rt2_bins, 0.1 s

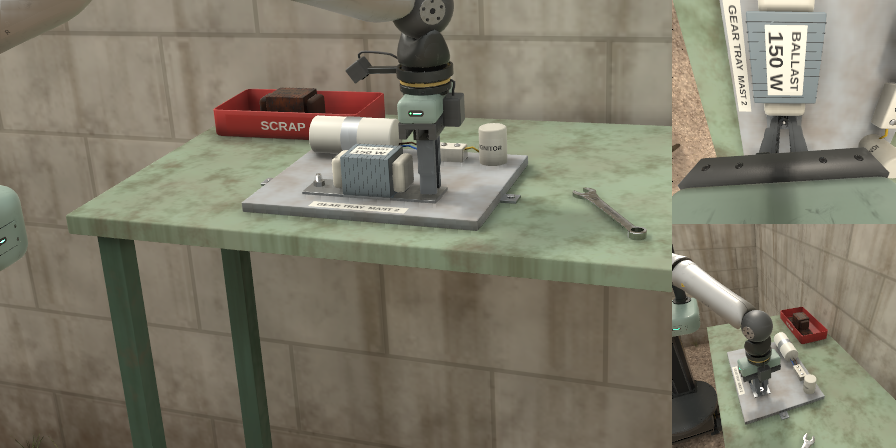R 628 377 914, 0 0 -100, -10 99 0, 12. Camera 1071 -877 1388, -39 84 -37, 92 39 -8

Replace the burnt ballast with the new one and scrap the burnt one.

0 128 128 128 128 128 83 254
